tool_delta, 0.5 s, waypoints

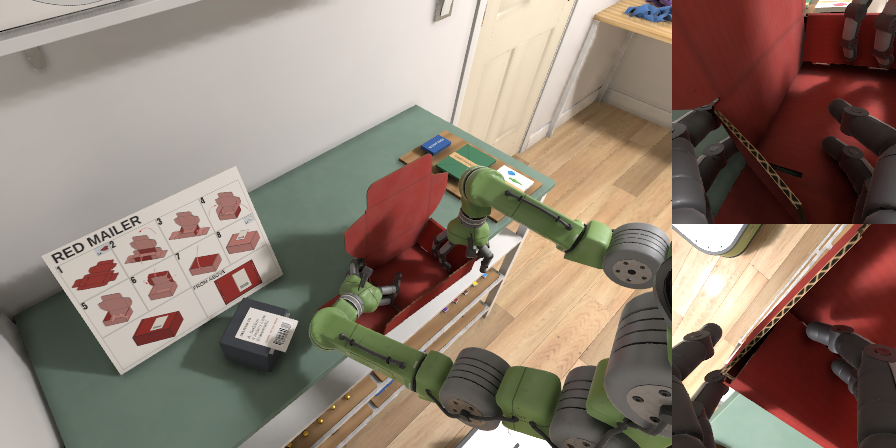R 307 865 680, 1 100 -1, -99 1 12, 69, tips 19 -59 146, 18 27 147, -18 51 146, -18 -44 146. L 107 869 646, 49 33 81, 83 10 -54, 72, tips 19 44 147, 18 -43 146, -18 -44 146, -18 44 146. Base. Camera 1703, 0 73 68, 100 0 0

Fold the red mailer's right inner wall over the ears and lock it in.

R500496508503497500491t500500500i500491500m500498501r500500500 L485505504501498504485t500500500i500504500m500500500r500491501 B500500500
